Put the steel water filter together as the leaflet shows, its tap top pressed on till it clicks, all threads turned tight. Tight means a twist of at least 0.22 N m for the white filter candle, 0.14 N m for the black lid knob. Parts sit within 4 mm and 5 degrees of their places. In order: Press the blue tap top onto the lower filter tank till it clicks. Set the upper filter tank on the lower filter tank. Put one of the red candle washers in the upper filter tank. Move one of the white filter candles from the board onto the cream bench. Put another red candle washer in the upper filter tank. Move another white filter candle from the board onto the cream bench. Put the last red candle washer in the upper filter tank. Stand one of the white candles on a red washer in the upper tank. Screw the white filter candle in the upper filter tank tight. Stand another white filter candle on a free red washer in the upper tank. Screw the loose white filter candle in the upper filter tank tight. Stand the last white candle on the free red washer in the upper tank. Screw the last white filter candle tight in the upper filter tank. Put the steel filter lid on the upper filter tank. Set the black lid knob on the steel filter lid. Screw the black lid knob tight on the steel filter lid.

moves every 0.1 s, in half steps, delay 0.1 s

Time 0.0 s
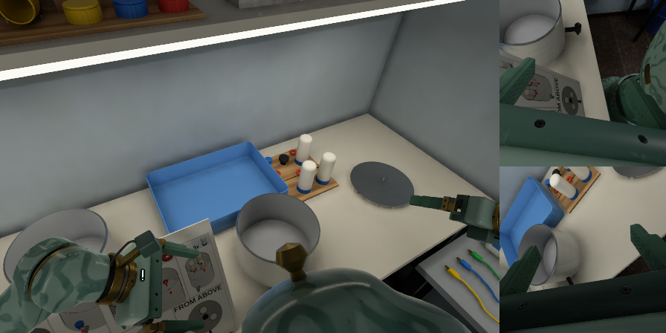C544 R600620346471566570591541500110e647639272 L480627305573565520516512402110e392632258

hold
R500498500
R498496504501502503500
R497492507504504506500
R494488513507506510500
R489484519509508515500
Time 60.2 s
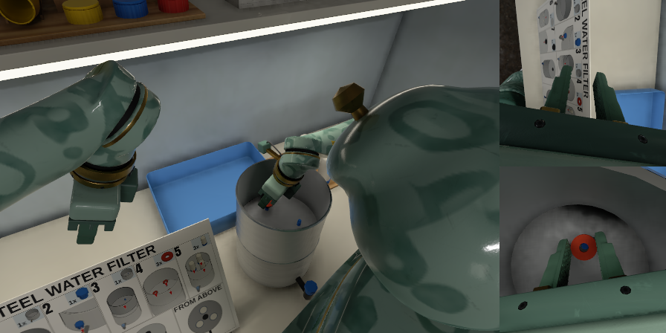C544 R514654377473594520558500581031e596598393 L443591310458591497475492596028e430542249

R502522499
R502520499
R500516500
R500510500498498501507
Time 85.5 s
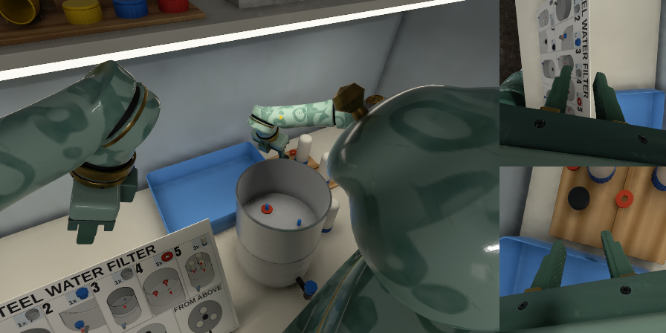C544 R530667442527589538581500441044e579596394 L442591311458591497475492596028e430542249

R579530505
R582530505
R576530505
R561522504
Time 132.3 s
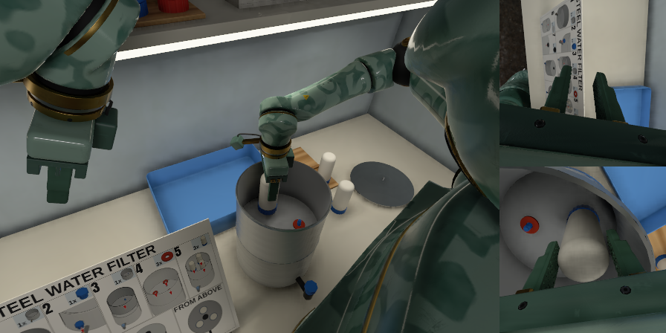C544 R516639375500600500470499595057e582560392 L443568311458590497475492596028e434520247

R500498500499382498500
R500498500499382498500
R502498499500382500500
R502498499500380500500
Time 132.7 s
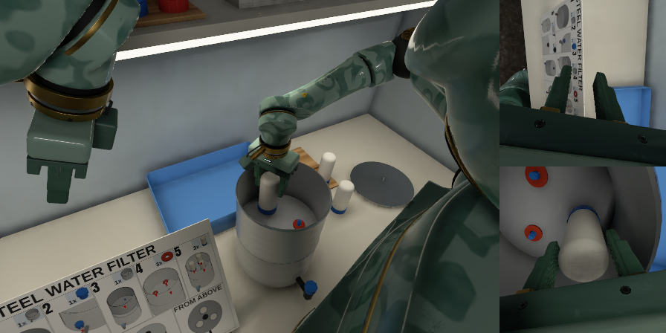C544 R516639375500600500408500538057e580555391 L443568311458590497475492596028e434520247

R500496500500382500500
R500498500499384498500
R500498500499382498500
R502498499500384500500e492476496 Le499500498
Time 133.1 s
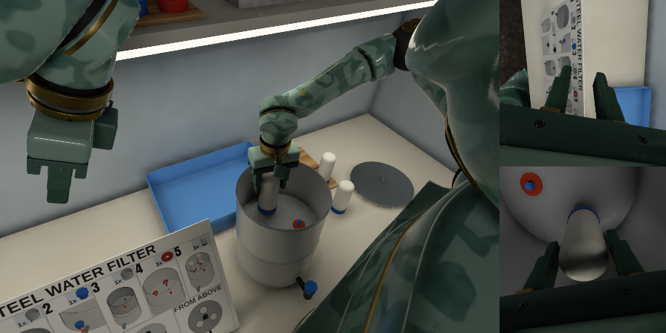C544 R516639375500600500417500443057e578551391 L443568311458590497475492596028e434520247

R503498500500400500500
R502498499500444500500
R500500500500482500487
hold
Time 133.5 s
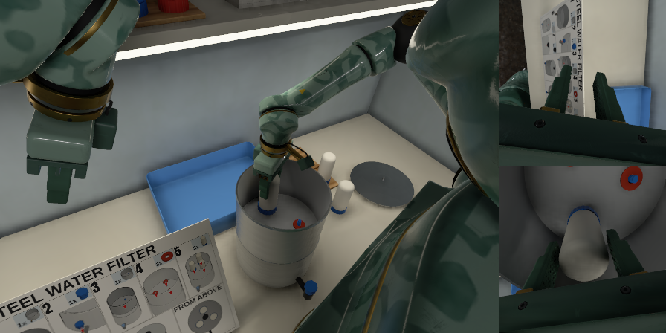C544 R516638375500600500452500412057e577549390 L443568310458591497475492596028e434520247

hold
hold
R502500499499508498500
R502502499499522498500
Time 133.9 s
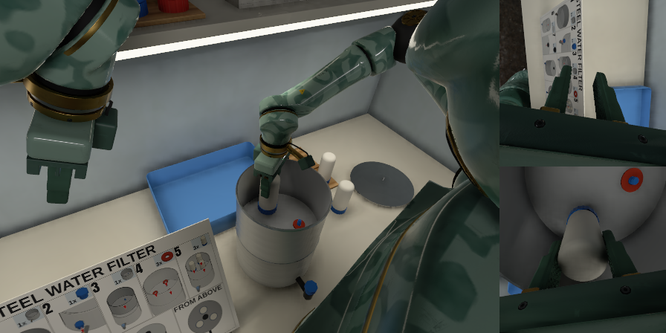C544 R516639375500600500452500412048e577549390 L443568310458591497475492596028e434520247

R502506499500548500500
R502510499500582500500
R500512500500606500500
R500512500500616500500
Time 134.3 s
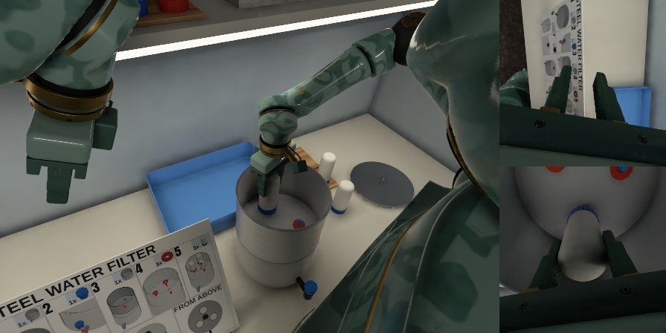C544 R516639375500600500413500451048e578551391 L443568310458590497475492596028e434520247

R502512499500620500500
R503512500500618500500
R503512500500620500500
R503512500500620500500
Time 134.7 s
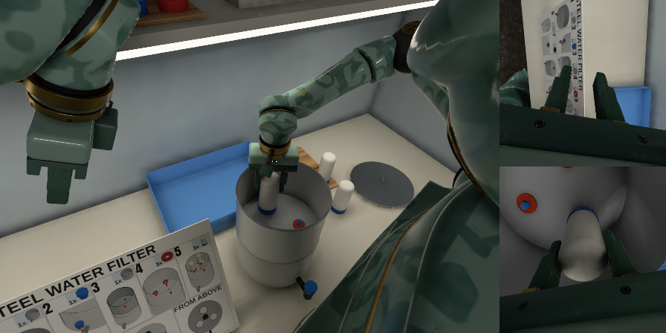C544 R515639375500600500403500525048e580556391 L443568310458591497475492596028e434520247

R503512500500620500500
R503512500500622500500
R503512498500620500500
R503512498500618500500
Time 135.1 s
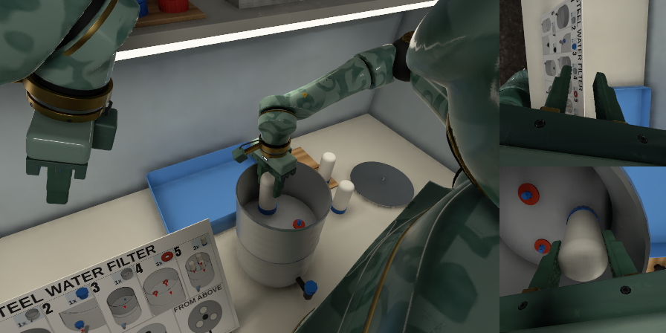C544 R515639375500600500459500591048e582560392 L443568310458591497475492596028e434520247

R503512498500618500500e506522501
R503510498500620500500
R503510498500618500500
R502510496500618500500
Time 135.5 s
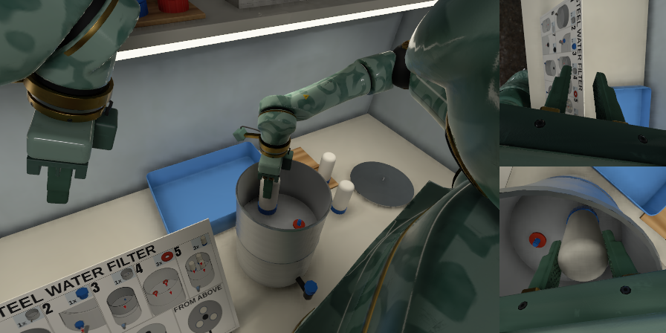C544 R515639375500600500544500590048e583564392 L443568311458591497475492596028e434520247

R502510496500620500500
R502510496500618500500
R501510494500618500500
R501510494500620500500
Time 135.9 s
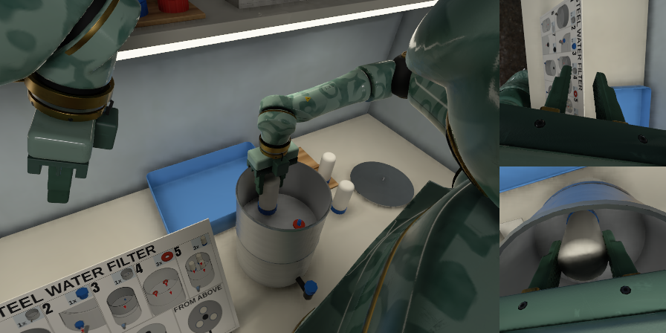C544 R516639376500600501597500524048e584570391 L443568311458590497475492596028e434520247

R501510494498618501500
R501510494498618501500
R498510494498618501500e505524496
R498510494498620501500e504526495
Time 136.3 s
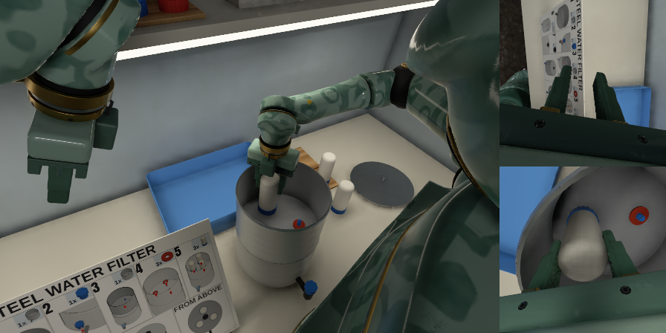C544 R516639375500600501580500440048e585575391 L443568311458590497475492596028e434520247

R498510494498620501500
R496510495498618501500
R496510495498600501500
R498510497498556501500
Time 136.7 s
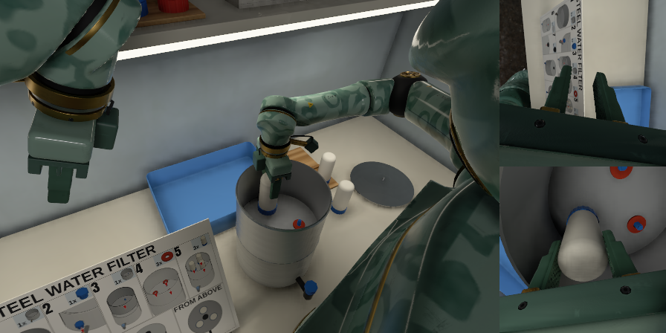C544 R516639375501600500507500400048e586580390 L443568311458590497475492596028e434519247

hold
hold
hold
R500500500500500500500
hold
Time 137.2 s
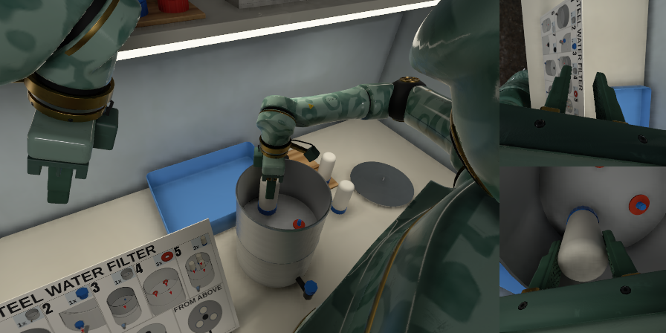C544 R516639375501600500492500400048e586581389 L443568310458590497475492596028e434520247

hold
hold
R498500501500500500510
R498500501500500500509
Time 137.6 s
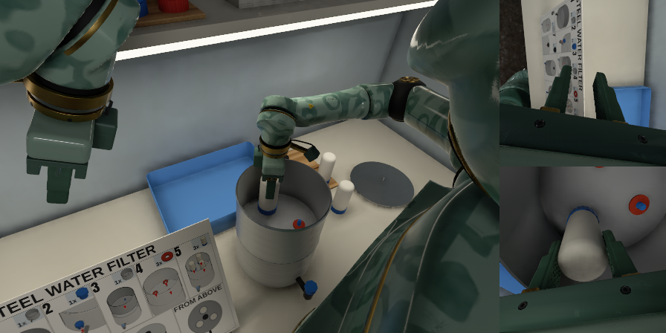C544 R516639375501600500491500400058e586581389 L443568310458590497475492596028e434519247

hold
hold
R500500497500490500500
R499504496498450501500
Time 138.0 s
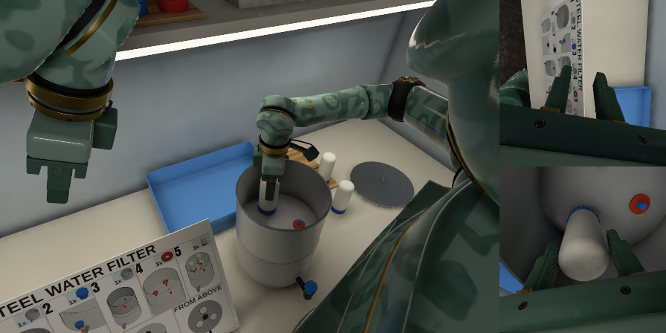C544 R516639375501600500494500400057e586581389 L443568311458590497475492596028e434519247

R499506496498408501500
R500504497500390500500
R500500500501390502500
R502500499500390500500
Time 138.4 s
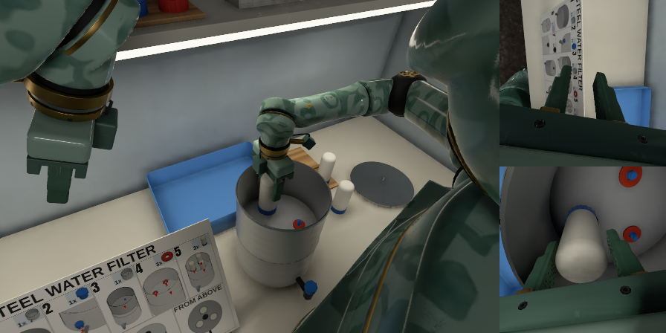C544 R516640375500600500564500423057e586577390 L443568311458590497475492596028e434519247

R503498500500390500500
R500498500500388500500
R500498500500386500500
R502498499500388500500
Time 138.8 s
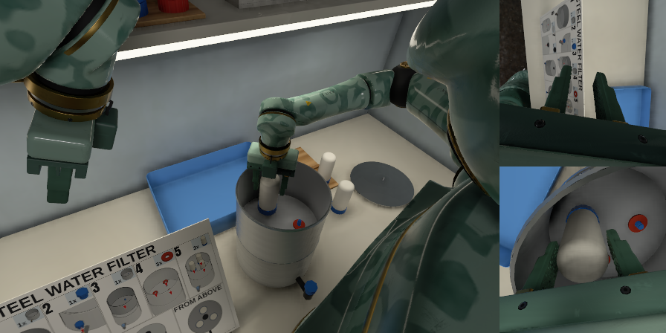C544 R516640375500600500600500496057e584572391 L443568311458590497475492596028e434519247

R502498499500390500500
R502498499500390500500e494472502
R500498500500390500500
R500498500500388500500
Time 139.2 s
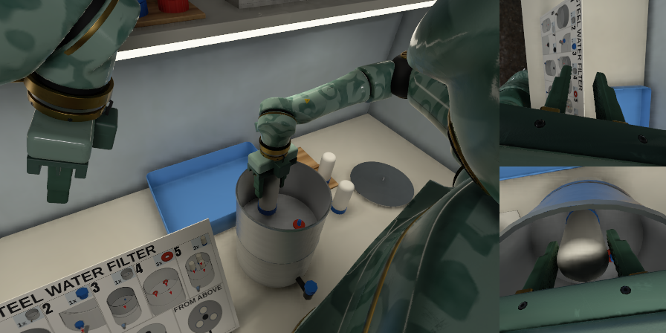C544 R516640375500600500563500578057e583566392 L443568311458590497475492596028e434519247

R503498500500388500500
R503498500498388501500
R500498500498388501500
R500498500500390500500
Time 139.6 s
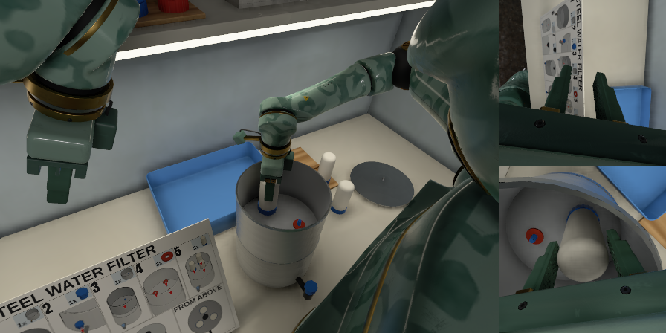C544 R516640375500600500495500600057e582562392 L443568311458590497475492596028e434519247

R502498499500388500500
R502498499500390500500
R502498499500390500500
R500500500500388500500
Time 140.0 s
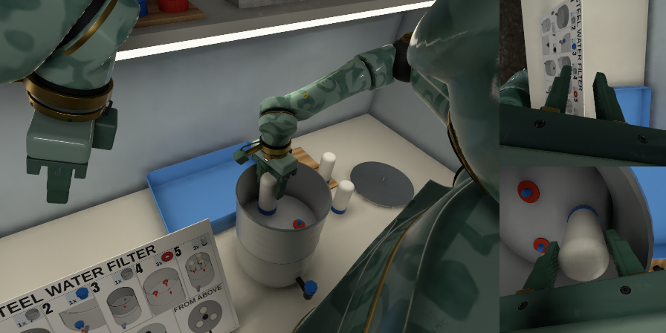C544 R516639375500600500423500564057e581558391 L443568311458590497475492596028e434519247

R500498500500388500500e488474497
R500498500500388500500
R502498499499388498500
R502498499499388498500
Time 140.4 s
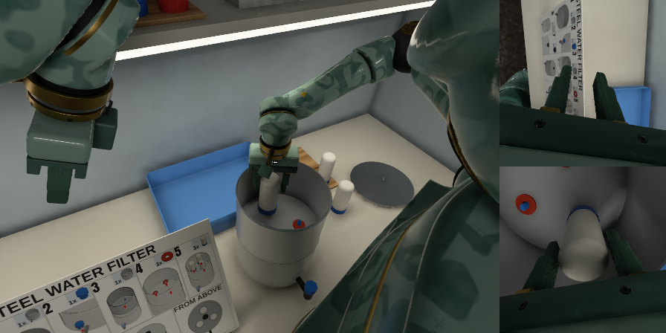C544 R516639375500600500401500486057e579553391 L443568310458591497475492596028e434519247

R501498502500388500500
R500498500500388500500
R500498500500398500500
R502498499500440500500
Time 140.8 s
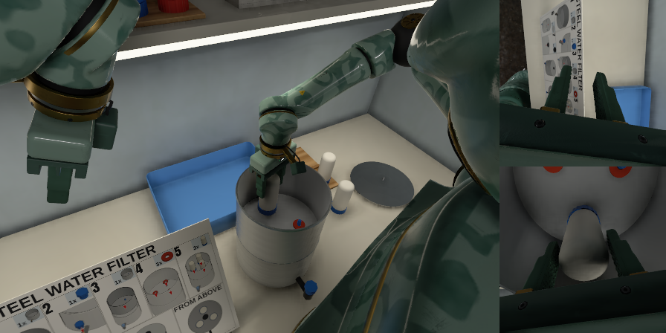C544 R516639375500600500442500419057e577550390 L443568311458590497475492596028e434519247

R502498499500480500487
hold
R500500500
hold
R500500500500504500500
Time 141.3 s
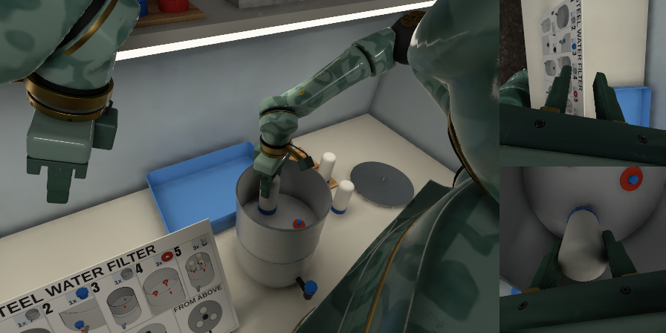C544 R516639375500600500450500414047e577549390 L443568310458590497475492596028e434519247

R500502500500518500496
R500506500500540500500
R500508500500574500500
R500512500500604500500
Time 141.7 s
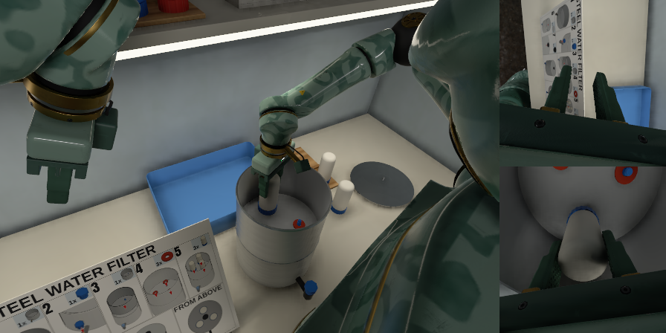C544 R516639375500600500426500433047e578551390 L443568310458590497475492596028e434519247

R500512500500618500500
R500512500500618500500
R500512500500620500500
R503512500500618500500
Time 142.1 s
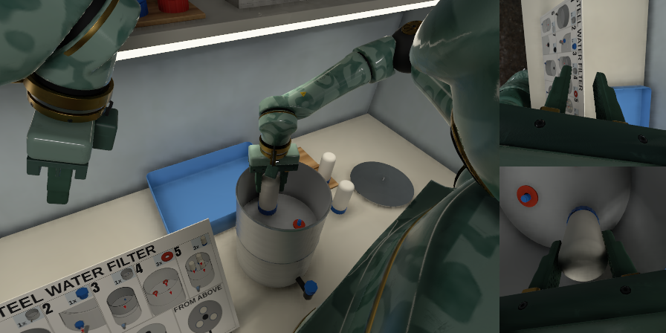C544 R516639375500600500401500513047e580555391 L443568310458591497475492596028e434519247

R503512500500618500500
R503512500500620500500
R503512500500620500500
R502512499500622500500e503522500
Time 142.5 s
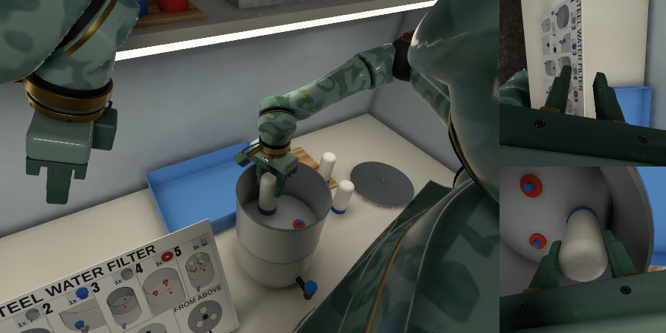C544 R515639375500600500447500585047e581560392 L443568310458591497475492596028e434519247

R503512498500620500500
R503512498500618500500
R503512498500620500500
R503512498500620500500
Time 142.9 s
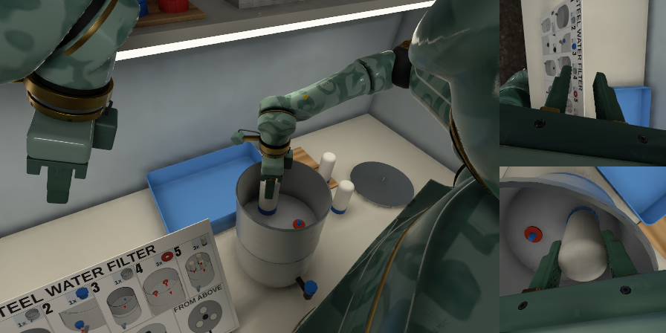C544 R515639375500600500532500595047e583564392 L443568311458591497475492596028e434519247

R502512496500618500500
R504512495500620500500
R502512493500618500500
R501512494500620500500
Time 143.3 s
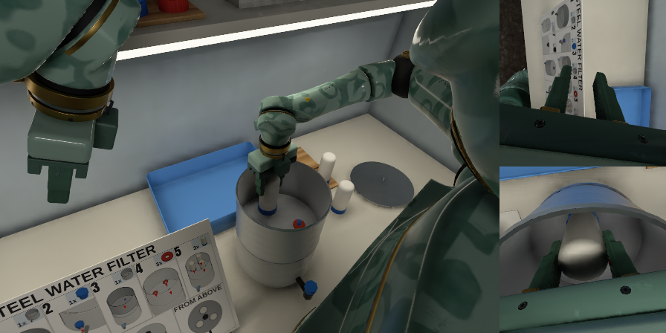C544 R516639376500600501593500536047e584569391 L443568311458591497475492596028e434519247

R501510494498618501500
R501510494497620500500e503526498
R500510493498620501500
R498510494498620501500
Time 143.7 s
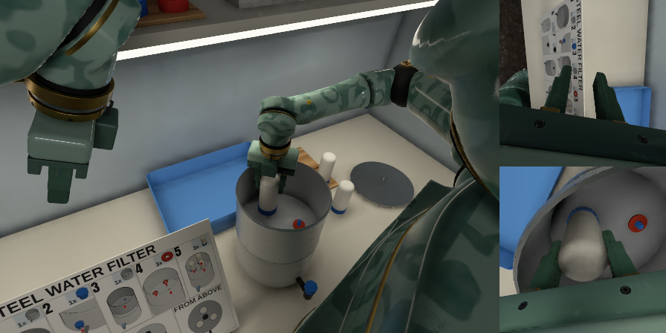C544 R516640376500600501587500451047e585574391 L443568311458590497475492596028e434520247

R498510494498618501500
R498510494498618501500
R496510495498620501500
R496510495498606501500
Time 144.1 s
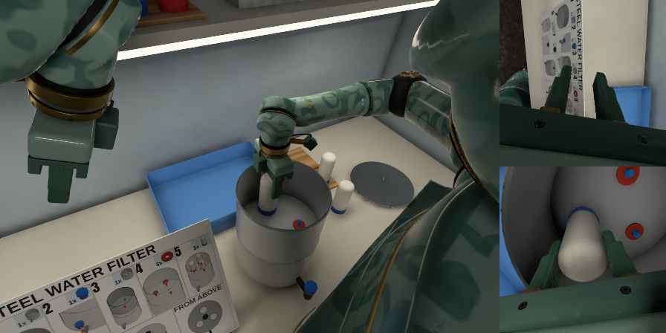C544 R516640375501600501519500402047e586580390 L443568311458590497475492596028e434519247

R496510495500566503500
R496510495500524503500
hold
hold
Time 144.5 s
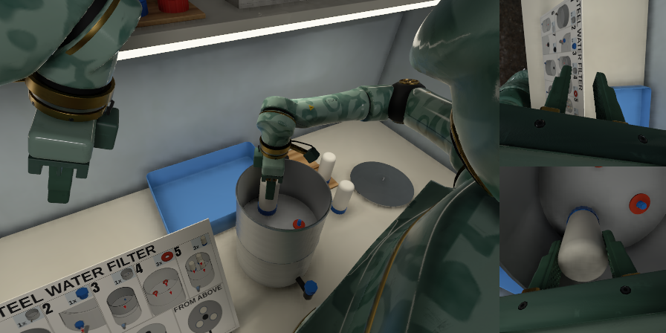C544 R516640375500600500489500401047e586582389 L443568310458590497475492596028e434519247

R499500498500500500500
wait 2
R499500498
hold
R499500498500500500510
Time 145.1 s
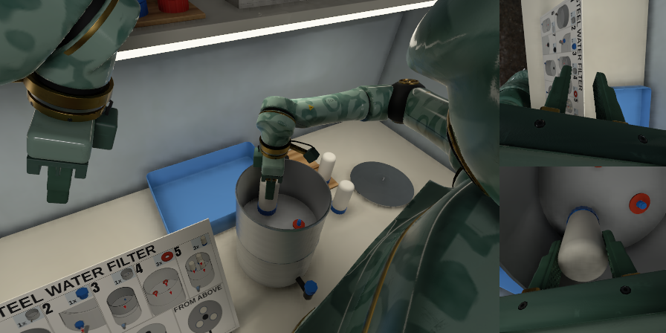C544 R516640375500600500489500401047e586582389 L443568310458590497475492596028e434519247

R499500498500500500509
hold
hold
R502500499500482500500
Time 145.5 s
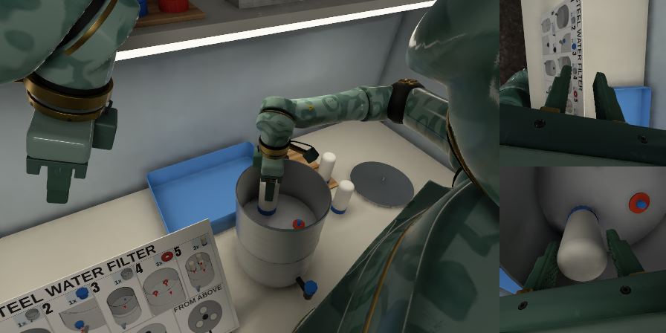C544 R516640375501600500489500401056e586582389 L443568310458591497475492596028e434519247

R500504497498436501500
R499508498498398501500
R499504498500384500500
R500500500500384500500
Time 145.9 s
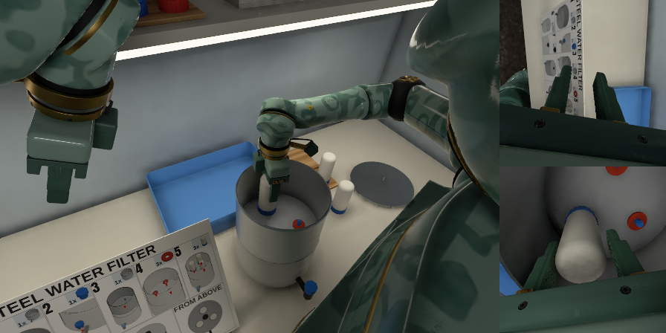C544 R516641375500600500551500414056e586579390 L443568311458590497475492596028e434519247

R502498499500382500500
R503498500500384500500
R500498500501384502500
R500498500501382502500
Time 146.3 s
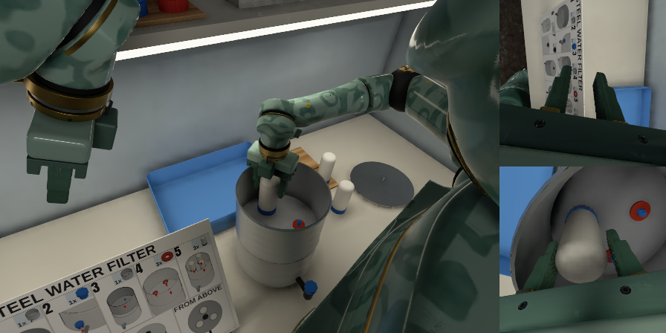C544 R516641375500600500596500473056e585573391 L443568311458590497475492596028e434519247

R502498499500382500500
R502498499500382500500
R500498500500384500500e491472502
R500498500500382500500
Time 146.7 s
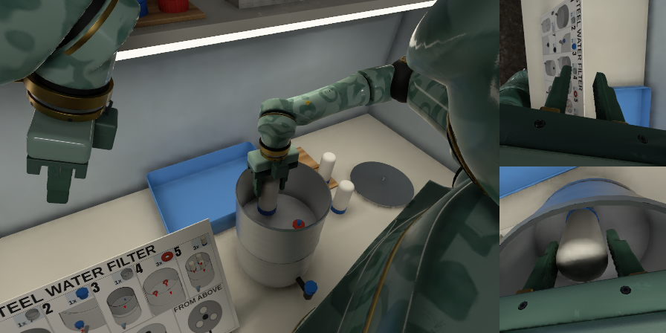C544 R516641375500600500582500557056e584568391 L443568311458590497475492596028e434519247

R500498500500382500500
R502498499500382500500
R503496500500382500500
R503498500500382500500
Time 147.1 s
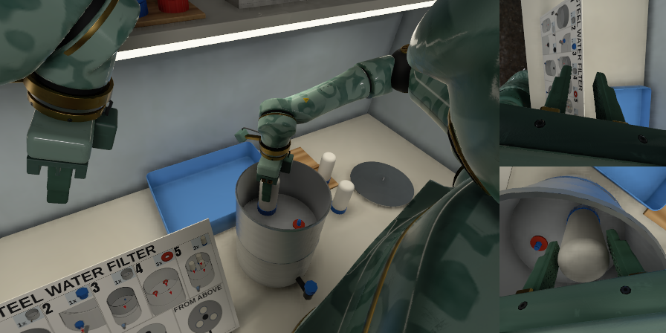C544 R516640375500600500508500600056e582563392 L443568311458590497475492596028e434519247

R500498500500384500500
R500498500500382500500
R502498499499384498500
R502498499499382498500
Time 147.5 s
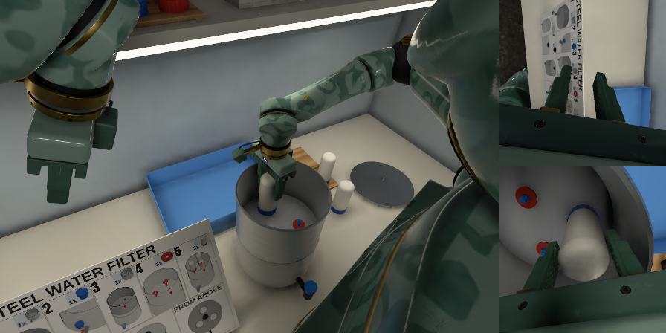C544 R516640375500600500429500570056e581558391 L443568311458591497475492596028e434519247

R500498500500382500500
R500498500500382500500
R502498499500384500500e490472497
R502498499500384500500
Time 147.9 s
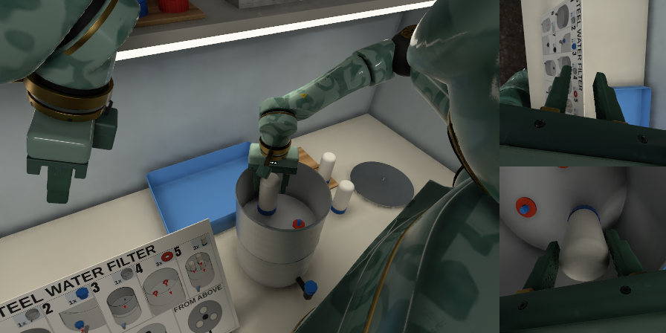C544 R516640375500600500401500489056e579553391 L443568311458590497475492596028e434520247

R500498500499384498500
R500498500499400498500
R500498500500444500500
R502498499500484500487
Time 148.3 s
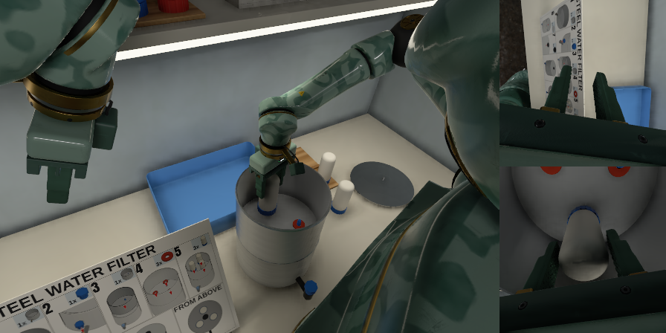C544 R516640375500600500436500423056e577550390 L443568311458591497475492596028e434520247

hold
hold
R500500500500500500500
R500500500500506500500
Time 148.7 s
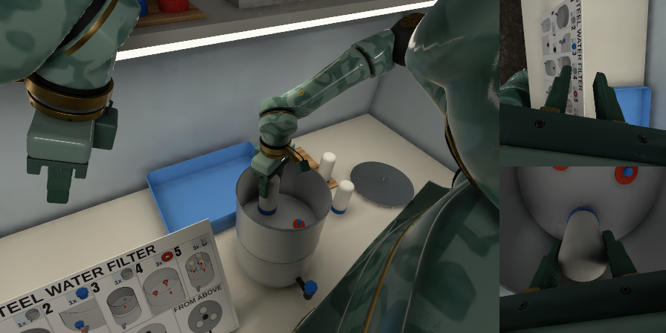C544 R516639375500600500437500422047e578550390 L443568310458590497475492596028e434520247

R500504500500522500500
R500506500500546500500
R500510500500578500500
R500512500500602500500
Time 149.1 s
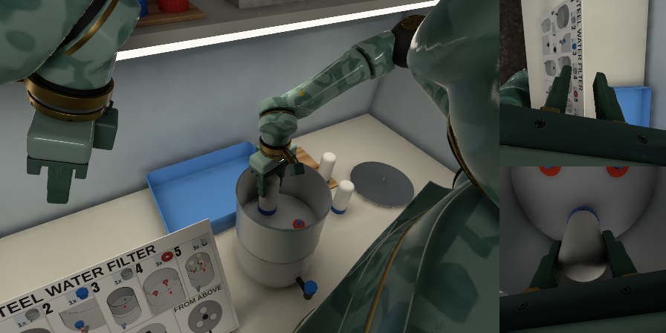C544 R516639375500600500410500455048e578552391 L443568310458590497475492596028e434520247

R500512500500612500500
R500512500500612500500
R501512502500612500500
R503512500500614500500
